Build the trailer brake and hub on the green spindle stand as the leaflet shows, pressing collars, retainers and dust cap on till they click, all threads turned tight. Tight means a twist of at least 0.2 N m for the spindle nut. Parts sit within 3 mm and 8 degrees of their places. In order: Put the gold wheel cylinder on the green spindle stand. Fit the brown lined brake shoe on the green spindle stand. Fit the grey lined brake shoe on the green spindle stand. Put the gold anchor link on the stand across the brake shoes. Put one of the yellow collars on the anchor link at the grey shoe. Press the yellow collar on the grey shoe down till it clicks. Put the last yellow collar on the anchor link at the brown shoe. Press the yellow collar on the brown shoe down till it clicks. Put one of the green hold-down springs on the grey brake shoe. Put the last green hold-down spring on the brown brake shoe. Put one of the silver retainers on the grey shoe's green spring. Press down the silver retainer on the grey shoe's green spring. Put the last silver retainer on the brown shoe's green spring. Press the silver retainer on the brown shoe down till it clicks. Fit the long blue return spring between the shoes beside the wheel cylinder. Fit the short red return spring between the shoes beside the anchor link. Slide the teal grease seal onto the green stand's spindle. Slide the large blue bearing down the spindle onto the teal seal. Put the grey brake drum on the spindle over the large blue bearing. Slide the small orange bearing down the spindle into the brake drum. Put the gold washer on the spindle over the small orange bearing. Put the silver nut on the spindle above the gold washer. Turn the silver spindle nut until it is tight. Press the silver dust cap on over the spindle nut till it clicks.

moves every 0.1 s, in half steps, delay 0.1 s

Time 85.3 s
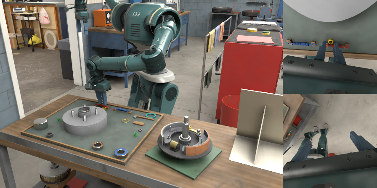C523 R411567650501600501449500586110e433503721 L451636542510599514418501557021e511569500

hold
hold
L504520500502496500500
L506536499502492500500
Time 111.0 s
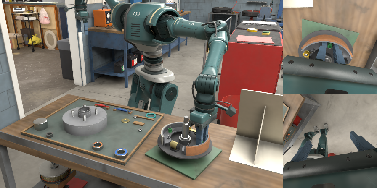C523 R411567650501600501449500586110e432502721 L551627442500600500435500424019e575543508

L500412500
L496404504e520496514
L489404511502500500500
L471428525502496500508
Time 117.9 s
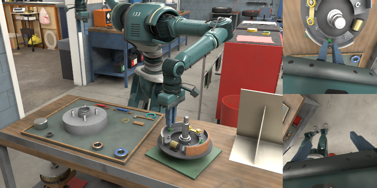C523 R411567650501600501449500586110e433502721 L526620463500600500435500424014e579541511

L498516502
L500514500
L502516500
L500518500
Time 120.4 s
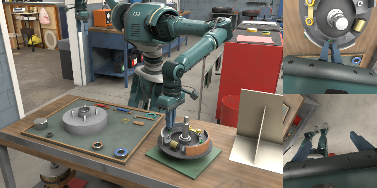C523 R411567650501600501449500586110e433502721 L526622463500600500435500424009e578541511

L500518502
L500526502
L500534502
L500538502
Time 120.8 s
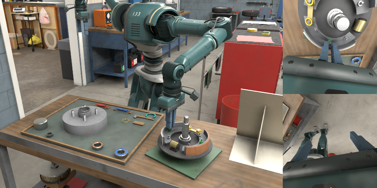C523 R411567651501600500449500586110e432502721 L526623463499600499435499424009e578541510

hold
hold
L500512502
L498488504504504500518
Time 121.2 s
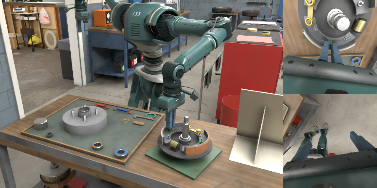C523 R411568651501600500449500586110e432502721 L526623463499600499435499424009e578541510

L485474524502518500500
L471470548498534500500
L458494569498550500500e507500505
L451520580500560500500e496506496
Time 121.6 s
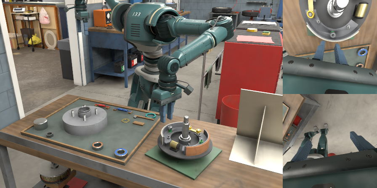C523 R411567651501600500449500586110e433503721 L522619470500600500422500437027e580540512

L445528583502564500500e489510489
L445528587502564500500
L443528587500564500500
L445530587500564500500
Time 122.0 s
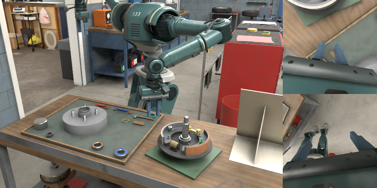C523 R411567650501600501449500586110e432502721 L510625489500600500402500481027e578542510

L445530587500564500500
L447528584500564500500
L447528584502562500500
L451528580502558500500
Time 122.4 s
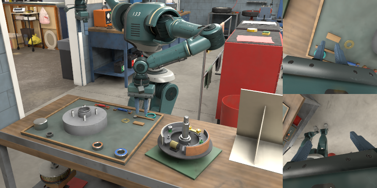C523 R411567650501600501449500586110e432502721 L498631508500600499405500530027e569546504

L462528559500544500500
L478528535500526500500
L490518515500512500500
hold
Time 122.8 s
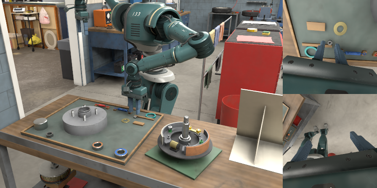C523 R411567650501600501449500586110e432502721 L491637520500600500417500556027e558553499

hold
L502518496500498502500
L501534494
L502534496502498500500
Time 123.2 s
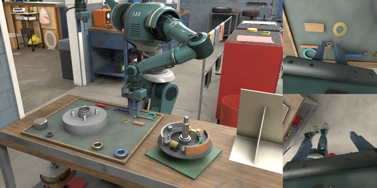C523 R411567650501600500449500586110e432502721 L491640519500600500417500556027e557554499

L500526498
hold
L500506500
hold
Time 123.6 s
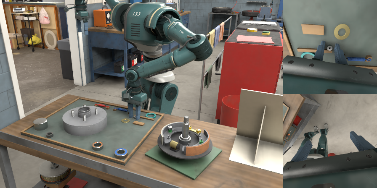C523 R411567651501600500449500586110e432502721 L491644519500600500417500556027e556556499

hold
L500506500500500500473
hold
hold
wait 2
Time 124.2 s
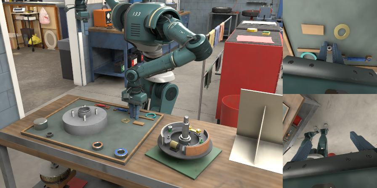C523 R411567651501600500449500586110e432502721 L491644519500600500417500556015e556556499

hold
L502490498
L504462496
L514436482500508500500
L532430462500524500500
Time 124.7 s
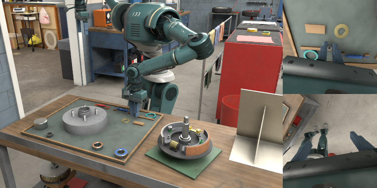C523 R411567650501600501449500586110e432502721 L492638518500600500418499557014e558554499

L548438440500536500500
L556450427500542500500
L560460423500544500500
L562462423500546500500e557474540
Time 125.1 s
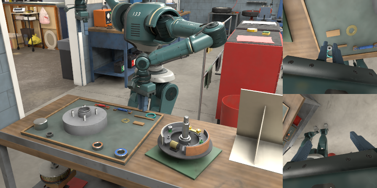C523 R411567650501600501449500586110e432502721 L502626505499600500436499577014e571544505

L561462421500546500500
L562462423500546498500
L564462422500546498500
L562462423500546500500
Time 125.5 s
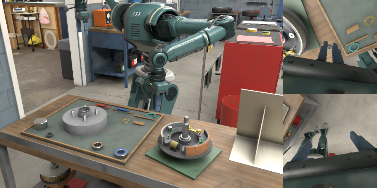C523 R411567650501600501449500586110e432502721 L516617487500600501466499594014e582539514

L562462423498546500500
L562462423498546500500e511504511
L562462423500546500500
L560464423500546500500
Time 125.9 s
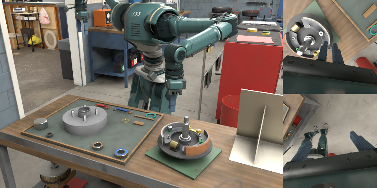C523 R411567650501600500449500586110e432502721 L530608470499600500499500600014e586538518

L560464423500546498500
L562464423500546498500
L560480425498546500500
L554510429498544500500
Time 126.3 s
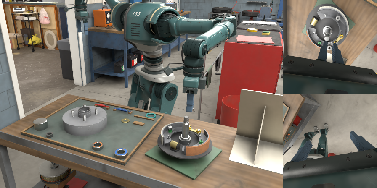C523 R411567650501600500449500586110e432502721 L543601452499600501533499594014e584538516

L542546447500532498500
L523578471500516498500
L507586489
L502570496
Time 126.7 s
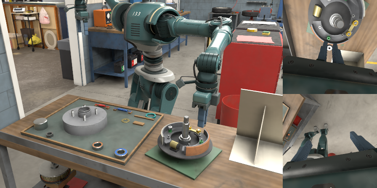C523 R411567650501600501449500586110e432502721 L551612443499600501551499586014e579541511

L500544500498500500500
hold
L500502502
hold
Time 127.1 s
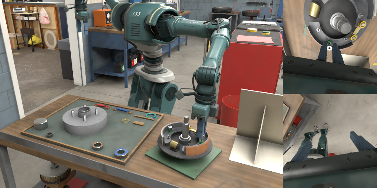C523 R411567650501600500449500586110e432502721 L551620443499600501551500586014e577542509

hold
L498506498
L494512497
L496516496
L498516498
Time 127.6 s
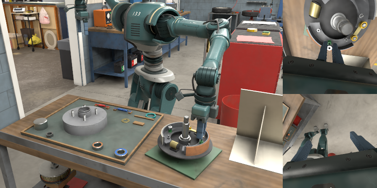C523 R411567650501600501449500586110e432502721 L550622442499600500551500586014e576542509

L500516500
L500518500
L500516498
L500504500
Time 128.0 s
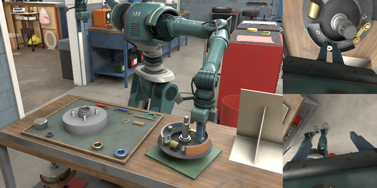C523 R411567651501600500449500586110e432502721 L550625442499600500551500586014e575543508

hold
hold
L500504500500500500510
L500504500500500500508
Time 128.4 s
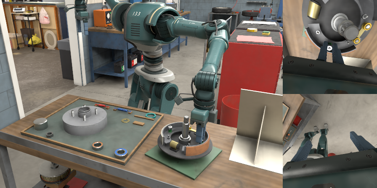C523 R411567651501600500449500586110e432502721 L550625442499600500551500586014e575543508

hold
hold
L500496500
L504486498
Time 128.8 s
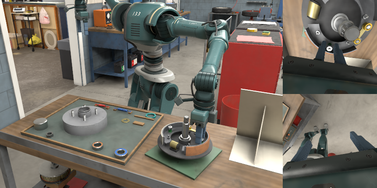C523 R411567650501600501449500586110e432502721 L550626442499600500551500586022e575543508

L507476495e509502505
L507482495e506506503
hold
hold
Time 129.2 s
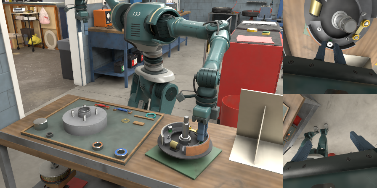C523 R411567650501600500449500586110e432502721 L551622442499600500551500586022e576543509

hold
L498500500500500500487
hold
hold
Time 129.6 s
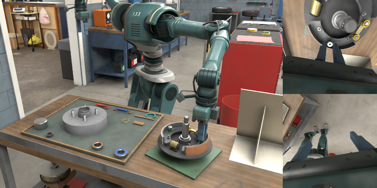C523 R411567650501600500449500586110e432502721 L551622442499600500551500586014e576543509

hold
L500504500
L500508500
L500514500
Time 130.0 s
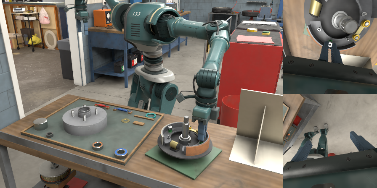C523 R411567650501600501449500586110e432502721 L551623442499600500551500586009e576543508

L500518500
L500524500
L500532500
L500536500
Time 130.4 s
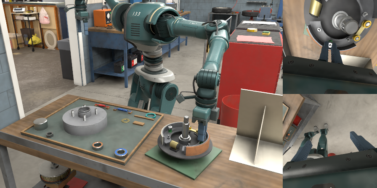C523 R411568651501600500449500586110e432502721 L551623442499600499550501586009e575543508

L500536500
hold
hold
L500510500
L500484500
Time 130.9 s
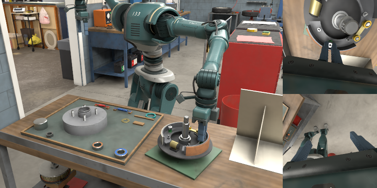C523 R411568651501600500449500586110e432502721 L551623442499600499550501586009e575544508

L500446500
L498410504500500500514
L493402513
L482412522
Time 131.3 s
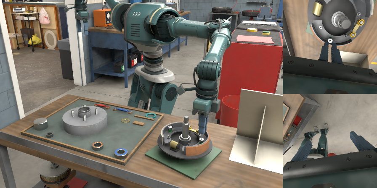C523 R411567651501600500449500586110e433502721 L551613442500600500551500586013e578542510

L467448544500498498500
L449486568498496496500e527490525
L443514579497496494500e523496522
L442528577497498494500
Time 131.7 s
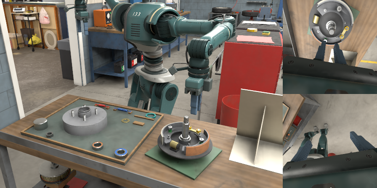C523 R411567650501600501449500586110e433503721 L544601451501600499550500587023e583539515

L440532577498498496500
L441532579500496496500
L441532579500496496500
L440532577498498496500
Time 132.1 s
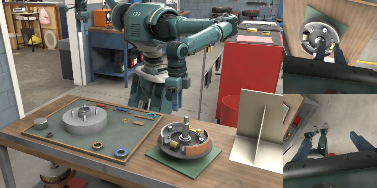C523 R411567650501600501449500586110e433502721 L531607469506600497548500588023e585538517

L442532577498498496500
L442532577498496496500e477520476
L440532577498496496500
L440530577500498496500
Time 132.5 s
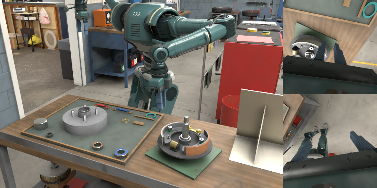C523 R411567650501600501449500586110e433502721 L518614486509599495546500589023e582539513

L442532577500498496500
L440530577498496496500
L440530577498496496500
L442532577500496496500
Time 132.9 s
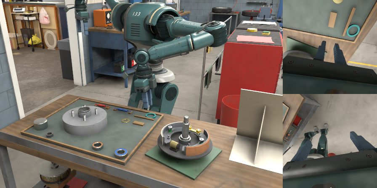C523 R411567650501600501449500586110e432502721 L505621504512599494544500590023e570545505

L442532577499496494500
L442530577497498494500
L442530577498498496500
L448530572498496496500
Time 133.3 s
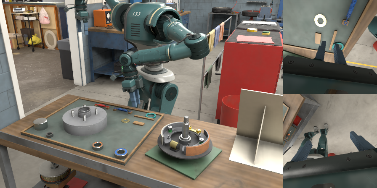C523 R411567650501600501449500586110e432502721 L492628521517598492542500591023e551556497

L462530553
L477528531
L489518513
hold
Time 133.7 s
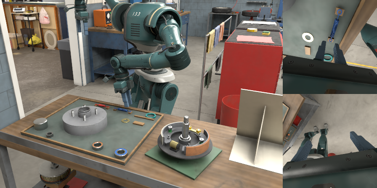C523 R411567650501600501449500586110e432502721 L484634533519598491540500591023e535565496

hold
hold
L500518500500502498500
L500534500
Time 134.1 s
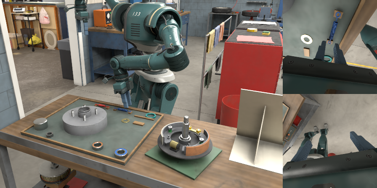C523 R411567650501600501449500586110e432502721 L483635533519598491541500591023e534566496

L500534500500502500500
L500524500e496504500
L500512500e496498498
hold
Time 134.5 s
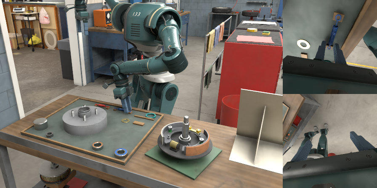C523 R411568650501600500449500586110e432502721 L483642533519598491542500591023e533568497

L500500500
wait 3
L500500500500500500476
hold
hold
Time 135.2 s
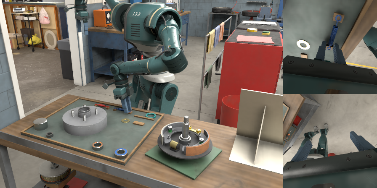C523 R411567650501600501449500586110e433502721 L483642533519598491542500591019e532568497

hold
L500484500
L500458500
L503432494
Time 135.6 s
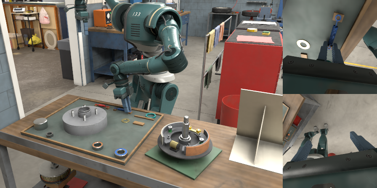C523 R411567650501600501449500586110e433502721 L483641533519598491542500591011e533567497

L510414481
L524422461502502500500
L537446437502506498500
L547470420502508498500
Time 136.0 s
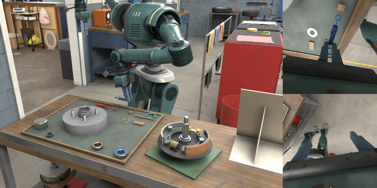C523 R411567650501600501449500586110e433502721 L486624529519598491542500591010e540559496

L550488412502508498500
L552496412502508500500
L552494412502508500500
L552486412502508498500
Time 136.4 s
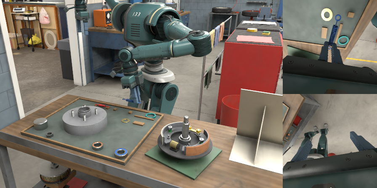C523 R411567650501600501449500586110e433503721 L496620510519598492548498588010e558551499

L551474414500508498500
L549462416500508500500
L547456420502506500500
L547454420502506498500
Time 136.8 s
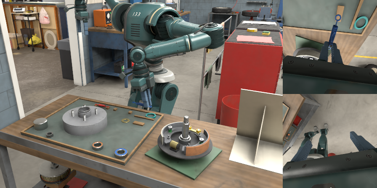C523 R411567650501600500449500586110e433503721 L508615491519598492553497585010e570545505

L547454420500508498500
L545454420500508498500e517498510
L545454420500506500500e511504507
L547454420502506500500
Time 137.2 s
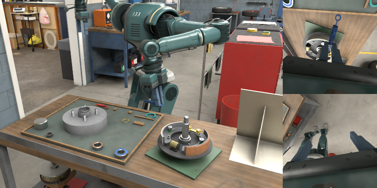C523 R411567650501600500449500586110e433502721 L518604473519598492557495582010e576542508

L548454422502508498500
L546454422500508498500
L545456420500508498500
L546478422500508498500
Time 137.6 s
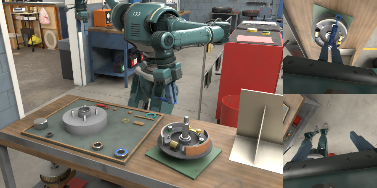C523 R411567650501600501449500586110e432502721 L528594456519598492561494579010e575543508

L542514427502506498500
L532552444500504498500
L515582472
L505598493
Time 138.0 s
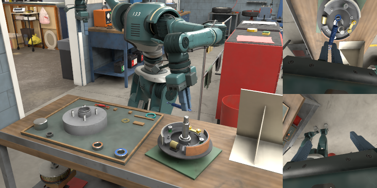C523 R411567650501600501449500586110e432502721 L537596440520598493564493576010e571544505

L500600500
L500588500
L500566500
L500540500
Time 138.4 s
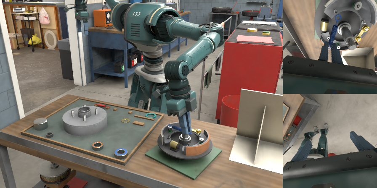C523 R411567650501600500449500586110e432502721 L538617439520598492565493576010e568546504

L500516500
hold
hold
hold
L498506500500502500500
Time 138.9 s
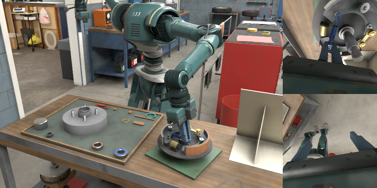C523 R411567650501600501449500586110e432502721 L538622439520598492565493576010e567546503

L498514500498504498500
L498516500
L500512500
L500512500
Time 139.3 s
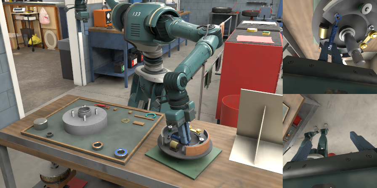C523 R411567650501600501449500586110e432502721 L537625439520597491566493575010e567547503

L500514500
hold
hold
hold
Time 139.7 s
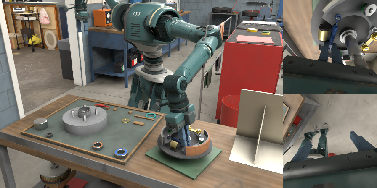C523 R411567650501600501449500586110e432502721 L537627439520597491566493575010e566547503

L500500500500500500513
hold
hold
hold
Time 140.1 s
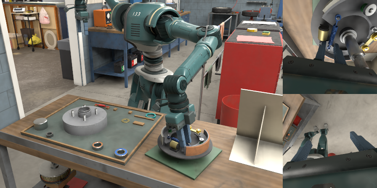C523 R411567650501600501449500586110e432502721 L537627439520597491566493575023e566547503

L498486500
L498456500
L500428502
L498408504
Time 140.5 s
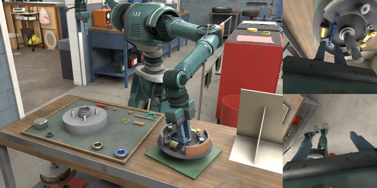C523 R411567650501600501449500586110e432502721 L537621439520597491566493575023e567546503

L484410520500498502500
L465428544502496502500
L449460564502494504500
L438496575502494504500e511500505
